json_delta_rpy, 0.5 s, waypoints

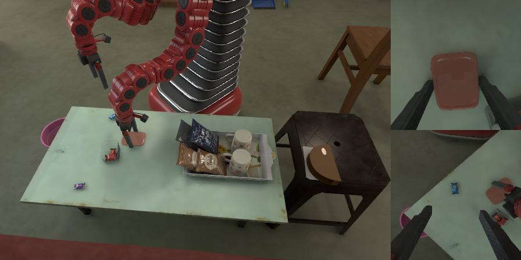R 509 -7 232, 2 1 -100, 0 100 1, 80. L 511 168 13, -1 0 -100, 71 71 -1, 76. Camera 699 818 870, -40 -46 -79, -76 65 0

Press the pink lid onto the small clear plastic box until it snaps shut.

{"right": {"rotation": {"roll": 0.0, "pitch": 0.0, "yaw": -0.1}}, "left": {"position": {"x": 0.4, "y": 0.3, "z": 32.3}, "rotation": {"roll": 0.2, "pitch": -2.1, "yaw": -1.5}, "grip": 0.82}}
